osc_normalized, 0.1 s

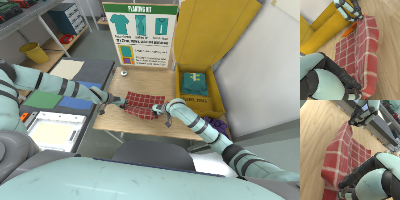R 356 6 844, 2 3 -100, 46 89 4, 0, tips 13 34 105, 19 43 106, 3 43 105. L 377 218 850, 2 -3 -100, -45 89 -3, 0, tips 12 -32 105, 18 -42 105, 4 -41 105. Base. Head 7 55. Camera 88 10 1442, 52 7 -85, 12 -99 -1

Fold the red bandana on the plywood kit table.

[-0.017, 0.002, 0.003, -0.004, 0.003, -0.008, 1.00, 0.000, 0.000, 0.000, 0.000, 0.000, 0.000, 0.000, 0.000, 0.000, -0.015, 0.002, 0.000, 0.000, 0.000, 0.000, 1.00, 0.000, 0.000, 0.000, 0.000, 0.000, 0.000, 0.000, 0.000, 0.000, 0.000, 0.000, 0.000, 0.000, 0.000]
